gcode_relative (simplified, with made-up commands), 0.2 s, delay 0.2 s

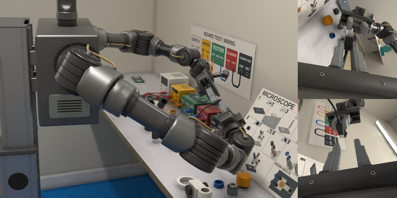R 596 -19 225, 10 95 31, -64 -18 75, 29. L 588 57 220, -4 -93 -36, -60 -27 76, 15. Base. Camera 4 -1352 716, 22 93 -31, 98 -22 3

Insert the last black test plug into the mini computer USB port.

T1 G91 G1 X0.0 Y0.0 Z0.1 A-0.3 B-0.2 C-0.1 S28.8
T2 G91 G1 X4.3 Y20.7 Z-14.6 A12.7 B4.7 C6.9 S0.0
